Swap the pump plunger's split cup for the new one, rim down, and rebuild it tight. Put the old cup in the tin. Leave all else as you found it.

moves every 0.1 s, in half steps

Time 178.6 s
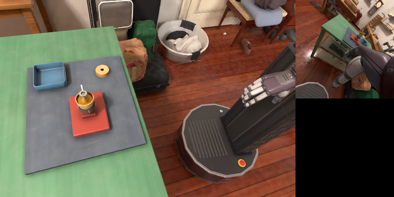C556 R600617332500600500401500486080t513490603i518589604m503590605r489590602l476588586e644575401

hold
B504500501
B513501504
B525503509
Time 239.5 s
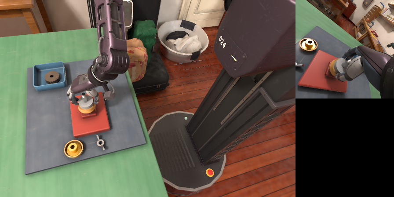C556 R464637337500600500400500498049t513508605i520570606m506569605r491536547l482535543e486558396

Rt500496500i500504500r500498505l500499503
R502496498r500499503l501498503
R502478498r500500502l500499504
R502456498r500500502
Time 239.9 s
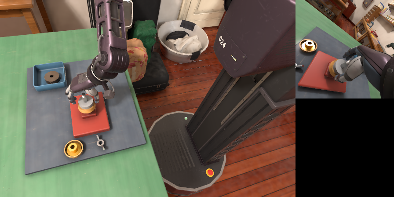C556 R463634336500600500400500498057t513504605i520574606m506574605r492534552l482533548e486557396

R502438500
R502430498t500496500i500505500m500505500r500500502l500500501e505450510
R500442482r500500502l501500501
R496460462
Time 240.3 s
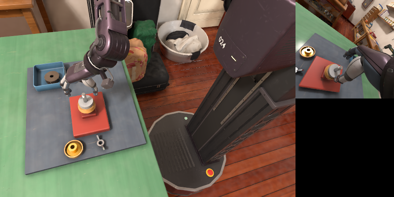C556 R463622335500600500400500498065t513501605i520578606m506579605r492534554l482533550e487549397

R489480433e501478436
R482492409t500499500r500500501e504484407
R481506397e506512403
R483520399e508540409
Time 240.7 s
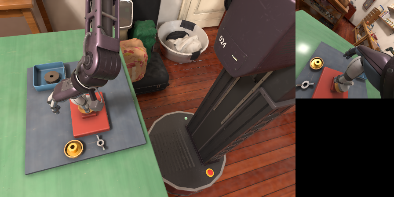C556 R459622317500600500400500498067t513499605i520578606m506579605r492534555l482533550e487547381

R485546413
R489570431
R493588454
R497592472
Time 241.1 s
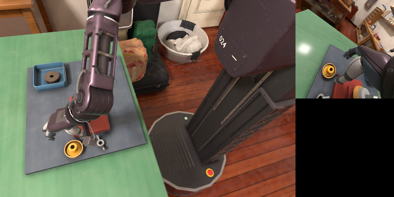C556 R457636304501600500400501498067t513499605i520579606m506579605r492534555l482533550e490560366

R499578488
R502556498
R502530502
hold
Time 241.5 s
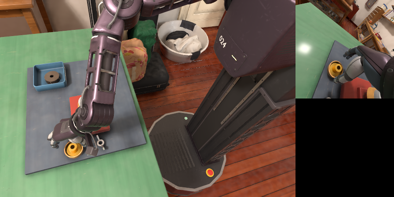C556 R457646304500600500400500498067t513499605i520579606m506579605r492534555l482533550e492569363

hold
hold
R502514500
R502528500e506530499
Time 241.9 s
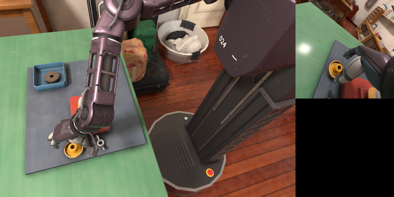C556 R457648304500600500400500498067t513499605i520579606m506579605r492534555l482533550e492570363

R504540498e510544499
R502540500t500505500i500497500m500495500e510542499
R502534500e510534497
R502524500i500497500m500495500e508526499
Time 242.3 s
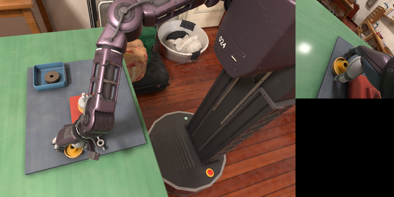C556 R457655303500600500400500498059t513503605i520576606m506575605r492534555l482533550e494578363

R502512500t500504500i500497500m500495500
Rt500504500i500496500m500495500
Rt500504500m500495500
Rt500499500i500496500m500495500
Ri500496500m499500500
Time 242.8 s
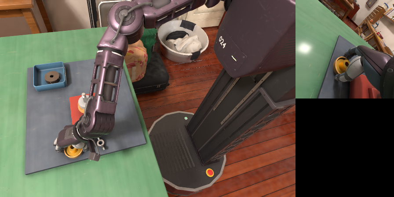C556 R457656303500600500400500498052t513505605i520571606m506570605r492534555l482533550e495580363

Ri500496500
Ri500496500m500501500
Rt500503500i500499500m500498500
Rt500509500i500497499m500495499r500500499l500500499
Rt501514499i499495499m500493498r500500497l500500498
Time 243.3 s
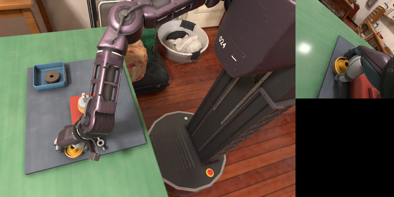C556 R457656303500600500400500498050t513506605i520569605m505569605r492534555l482533549e495580363

Rt501514499i499494499
R502488500t501515499i499492500m500492499l501500498
R502468500r500500498l501500498
R502440500r500500498
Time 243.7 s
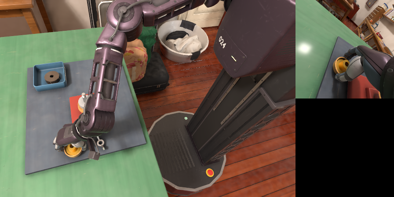C556 R457653303500600500400500498047t513507604i520567606m505567605r492533552l483533547e494579363

R502414502t500514499i500493499r500500498l500500498
R505400508e477432527
R506394515r500500498l500500498e477426533
R507398527e480426542
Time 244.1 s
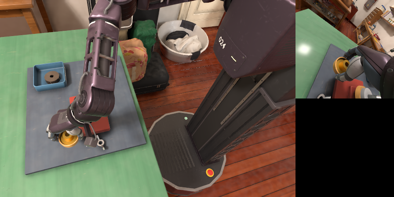C556 R457633306500600500400500498047t513507605i520567605m505567605r492533550l482533545e490566369

R511406545
R515426567
R519454586r500501499l500501499e492418571
R520478596e498424573
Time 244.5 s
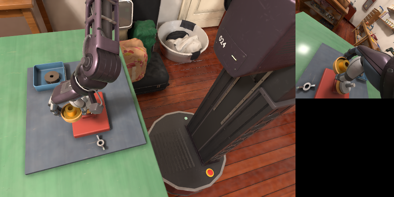C556 R460620320499600499400499498048t512507605i520568605m505568605r492534549l482533544e487552382

R521490598e500454578
R519502584e500488578
R513510563t501515499r499501499l500501499e502496554
R510512535e501502530
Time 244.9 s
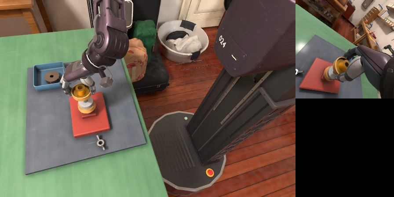C556 R463621335500600499400500498049t512506605i520568605m505568605r492534548l482534543e487547396

R505506513
hold
Rr500501499
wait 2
R502500498
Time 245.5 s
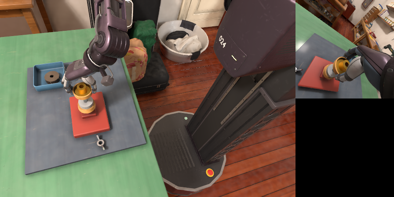C556 R463622337500600500400500498049t513506605i520568605m505568605r491536547l482535543e487547398

R502504498
R504510498
R504512500
R502514500
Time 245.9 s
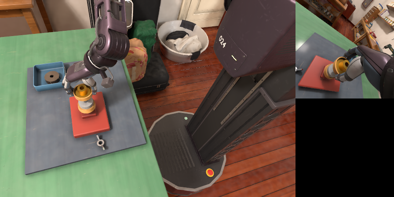C556 R463623336500600500400500498049t513506605i520568605m505568605r491536547l482535543e487548398

R502512498
R502508498
hold
hold
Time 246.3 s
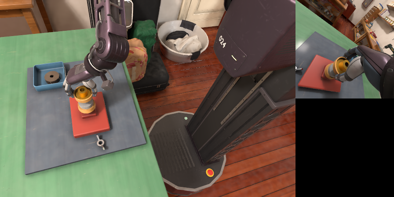C556 R463626336500600500400500498049t513506605i520568605m505568605r491536547l482535543e487550397

hold
R504520500
R504540500
R502540498
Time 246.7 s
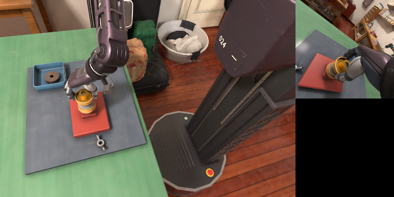C556 R463631337500600500400500498049t513506605i520568605m505568605r491536547l482535543e486553397

R502524498t501511500i499494500m500494499
R502510500t500504500i500498500m500498500
Rt500499500i500501500m500501500
R502500500t500497500i500503500m500503500
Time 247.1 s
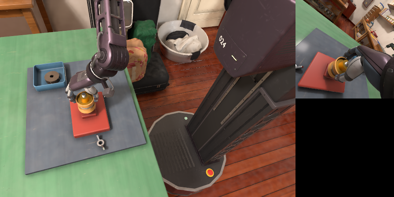C556 R463633336500600500400500498052t513504605i521569605m505569606r491536547l482535543e486555396

Rt500496500i500505500m500505500
Rt500492500i500510500m500511500r500500503l500500502
Rt500496500m500509500r500499503l500499503
Rt500499500m500505500r500498506l501498505
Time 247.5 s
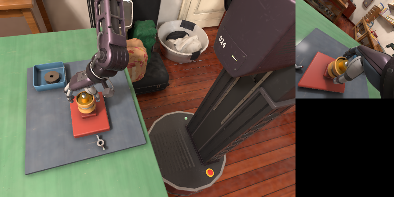C556 R463633337500600500400500498068t513498605i521579606m505579606r491535549l482534545e486555396

R504486498i499501500r500500504l500499503e500484500
R504462498r500500502e502468502
R504446496500498500500t500511500i500489500m500489500r500500503l500500503
R507442491500496500500i500489500r500499503
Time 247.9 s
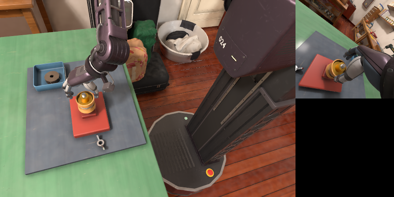C556 R464627336500600500400500498063t513501605i520577606m505577606r492534553l481533548e486551397

R515452472500490500500t500510500i500490500m500488500
R530472444502478500500t500510500i500494500m500495500
R542490421502468500500t500503500i500495500m500494500e500492444
R549502408500464500500t500503500i500495500e501500436
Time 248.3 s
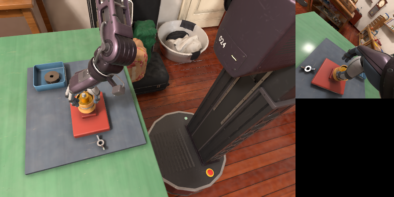C556 R469621324500600500402500481038t513514605i520565606m505564606r492534555l482533550e487547391

R547524413498466500500t500500499i500499499m500499499e501520436
R540554425500470500500t500506499i500497499m500497499r500500499l501500499e502540439
R530580444500476500500t500502500i500499500m500499500r500501500l501500500e500572458
R520598466500486500500t500504500i500497500m500497500r500501500
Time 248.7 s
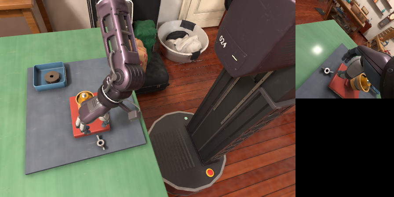C556 R476633310500600501407501462032t513517604i520562605m505562605r492534555l482533550e487554379

R510594483498494500500t500508499i500495500m500495499r500500498l500500498e505592489
R506576495t500499500i500501500m500501500r500499500l500500501e506582503
R502548500i500502500l500500501e505556510
Re503526506
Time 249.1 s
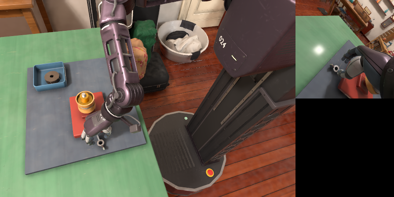C556 R477646309500600500408500461030t513518604i520561605m505561605r492533555l482533550e488570378

R502504500
hold
hold
R502512500
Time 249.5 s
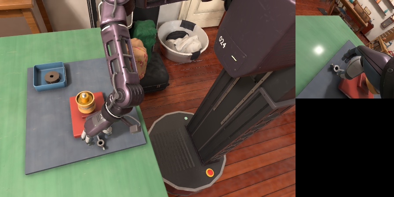C556 R477647309500600500408500461033t513516604i520562605m505562605r492533555l482533550e488571378

R502526500
R502538498
R502538498t500505500i500496500m500495500
R502532500
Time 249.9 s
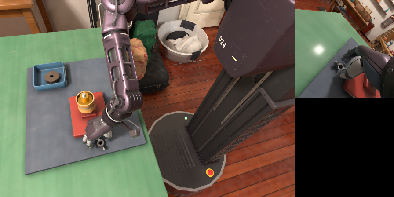C556 R477654309500600500408500461029t513518604i520560605m505560605r492533555l482533550e489576377

R504524500t500505500i500496500m500495500
R502512500t500504500i500496500m500495500
Rt500504500i500496500m500495500
Rt499504500i500496500m500495500
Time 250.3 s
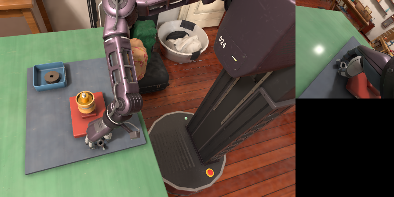C556 R477657309500600500408500461019t513523604i520556605m505555605r492533555l482533550e490579377

Rt499504500i500496500m500497500
Rt500499500i500496500m500500499
Ri500495500
Rt500505499i500499500m500497499
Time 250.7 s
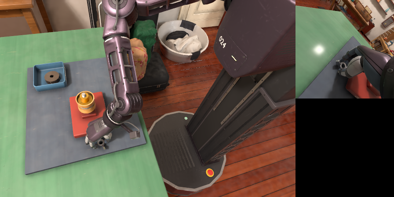C556 R477657309500600500408500461018t513522605i520552606m505554605r492533555l482533550e490579377

Rt501512497i499498499m500494499r500501499l500500498
Rr500500497
Rt501512497i499497498m500495498l501500498
Ri499496498m500494497r500500498l501500498
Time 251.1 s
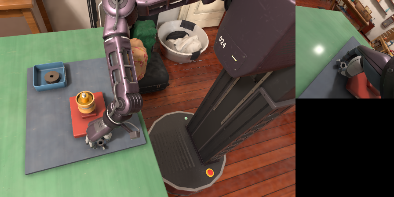C556 R477657309500600500408500461015t513525604i520553605m505553605r492533553l482533548e490579377

R502490498m500493497r500500498
R502470498t500512497i499495499r500500498l500500498
R502442500r500500498l500500498
R502416502r500500498
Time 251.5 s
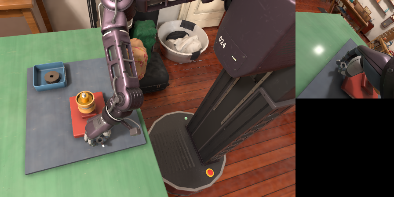C556 R477649309500600500408500461015t513525605i519552605m506553605r492533550l482533546e489575378

R498400504r500500498l500501498
R495396511500504500500t501514495i500494498m499492497r500501498
R490398521500510500500t501515495l500501498e490414521
R484408534502516500500i499494498
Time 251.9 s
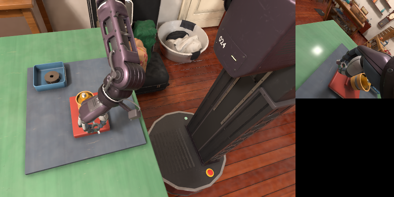C556 R475628313500600499406500465015t513525604i520552605m505553605r492534548l482534544e486562383

R475426551502522500500m500491496r500501499l500501499e499410530
R469456566500526500500e502432538
R462480576500530500500e503450546
R460494581500534500500e504468542
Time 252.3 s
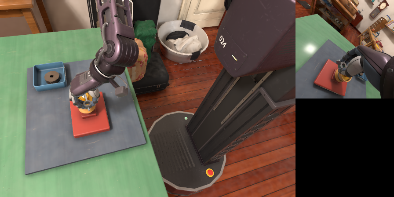C556 R468620327500600499401500484015t513525604i520552605m505553605r492535547l482535543e487548391

R463502572502530500500r499501499e504482536
R475508551502522500500
R485510530502514500500
hold
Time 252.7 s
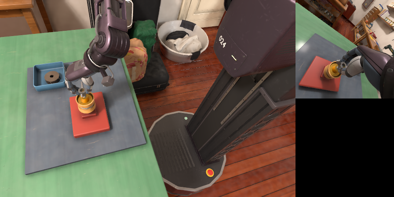C556 R464622336500600500400500498015t513525604i520552605m505553605r491536547l482535543e487546397

hold
hold
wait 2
R504500500
R506504499
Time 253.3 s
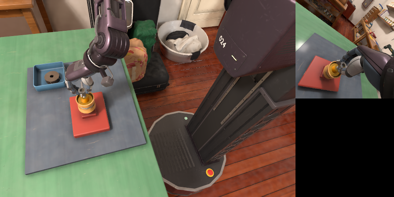C556 R464622336500600500400500498015t513525604i520552605m505553605r491536547l482535543e487546397

R504510498
R504512498t500514495
R502508498
hold
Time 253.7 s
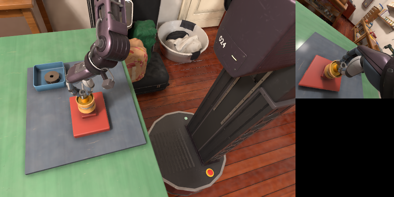C556 R464624336500600500400500498015t513525604i520552605m505553605r491536547l482535543e487548397

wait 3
Rt500507498i500497499m500495498
R504498500t500500501i500500501m500499500
Rt500498500i500502500m500502500
Rt500496500i500504500m500504500
Rt500494499i500507499m500507499r500500501l500500501
Ri500507500m500507500r500499505l500500503
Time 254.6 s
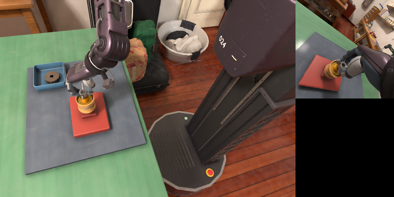C556 R464624336500600500400500498023t513521604i520557605m505557605r491536547l482535543e487548397

Rt500497500m500504500r500499504l501498504
Rl500499503
R499498494t500498500i500502500m500502500r501498503l501498503
R498496484t500498500l500499503
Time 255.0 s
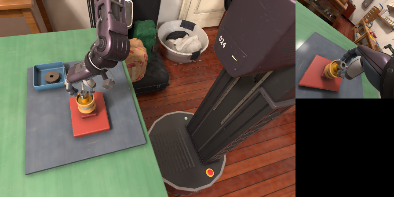C556 R464624336500600500400500498031t513517604i520562605m505562605r491534552l482533547e487548397

R491496475t500496500i500504500m500504500r500499503l501499502
R481496472l500500502
R471498475t500495500i500505500m500505500
R464498484r500501501e500498484
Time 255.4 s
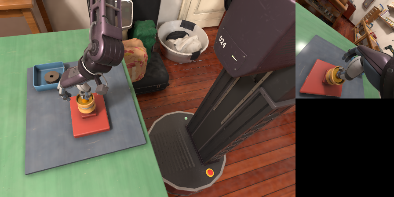C556 R461623332500600500400500498038t513514604i520565605m505565605r492533554l482533550e486549392

R459500496t500495500i500505500m500505500
R454500507t501498500
R458500525t501498500i500504500m500504500
R470500541
